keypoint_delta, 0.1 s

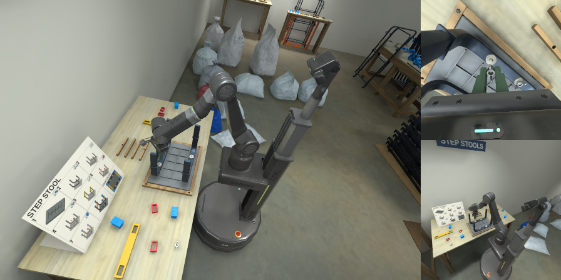R -137 930 803, 1 100 0, -61 0 79, 15. Base. Camera 1047, 11 68 72, 99 -16 0

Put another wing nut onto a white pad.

R500505500491501512509501489 B500500500
